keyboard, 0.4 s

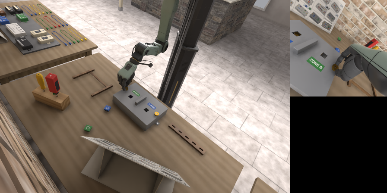R -3 754 807, -5 100 -6, -62 -8 -78, 3, tips 15 42 147, 27 73 150, 8 54 76, -13 51 67. Base. Camera 835, 12 71 70, 99 -17 0

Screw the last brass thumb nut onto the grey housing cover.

> a4 f1 w2 x3 thumb -9 -1 0 index 0 -1 -1
